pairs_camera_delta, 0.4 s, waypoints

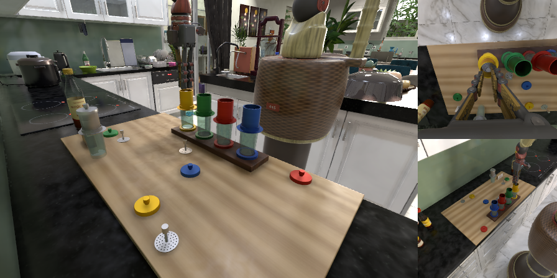R -90 -204 722, -1 90 43, 70 31 -65, 19. Camera 341, 1 -90 -43

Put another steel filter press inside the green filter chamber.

position x=-135 y=+22 z=-33 rotation rx=+0.1 ry=+0.1 rz=-0.1 grip=+9
